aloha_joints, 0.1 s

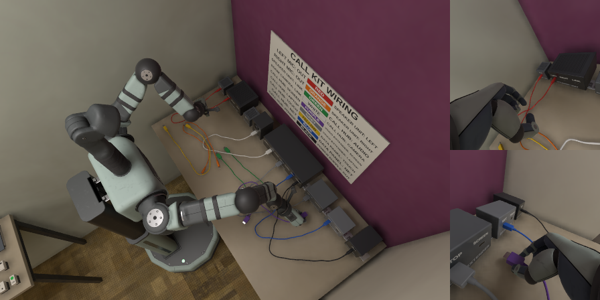R joints 102 26 16 82 45 22 77, 558 -449 51, 51 -4 -86, -9 -100 -1, 8, tips 14 25 104, 13 52 105, 6 38 53, -8 37 47. L joints 131 4 39 116 69 -2 80, 481 188 204, 20 -7 -98, -34 -94 0, 10, tips 14 -23 91, 15 -55 92, 6 -37 62, -9 -34 55. Torso joints 807. Base. Camera 210 -557 1411, 17 39 -91, 82 -56 -9
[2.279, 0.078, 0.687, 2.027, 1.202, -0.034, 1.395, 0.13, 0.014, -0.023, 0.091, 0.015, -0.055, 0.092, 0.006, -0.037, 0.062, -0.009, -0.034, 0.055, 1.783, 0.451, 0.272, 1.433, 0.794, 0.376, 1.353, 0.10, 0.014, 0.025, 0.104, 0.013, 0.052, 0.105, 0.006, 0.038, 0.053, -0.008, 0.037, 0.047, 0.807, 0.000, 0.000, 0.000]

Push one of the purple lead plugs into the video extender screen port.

[2.279, 0.078, 0.687, 2.026, 1.202, -0.034, 1.395, 0.13, 0.014, -0.023, 0.091, 0.015, -0.055, 0.092, 0.006, -0.037, 0.061, -0.009, -0.034, 0.055, 1.777, 0.444, 0.275, 1.409, 0.792, 0.361, 1.343, 0.00, 0.016, 0.051, 0.093, 0.018, 0.025, 0.092, 0.006, 0.038, 0.052, -0.008, 0.037, 0.047, 0.807, 0.000, 0.000, 0.000]
